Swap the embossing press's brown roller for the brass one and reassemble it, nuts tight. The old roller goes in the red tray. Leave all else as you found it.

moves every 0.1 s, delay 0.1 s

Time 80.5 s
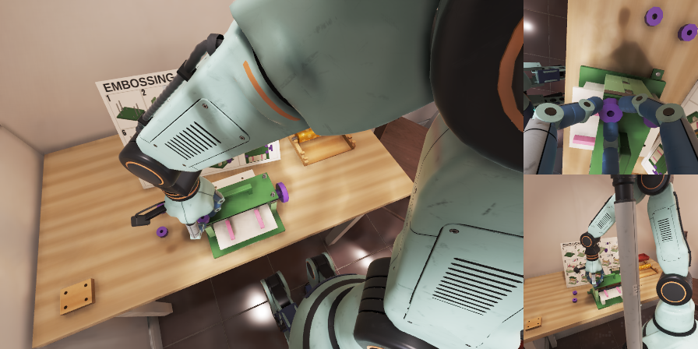C559 R468627300500600500485500599022t500482646i517509645m483510646e529507275 E478560

R500499500500442500500
R500499500500441500500
R500499500500442500500
R500499500500442500500
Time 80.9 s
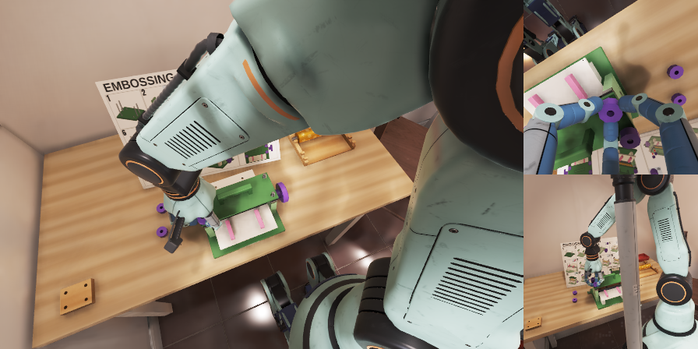C559 R468627300500600500414500551022t500481646i517509645m484510646e529507275 E478560

R500499500500442500500
R500499500500443500500
R500499500500441500500
R500499500500442500500
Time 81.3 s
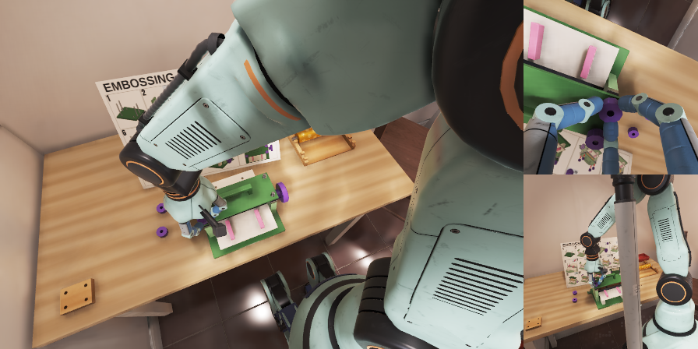C559 R468627300500600500406500466022t500481646i517509645m484510646e529507275 E478560

R500499500500442500500
R500499500500443500500
R500499500500442500500
R500499500500442500500t500511495i487490492m514494494
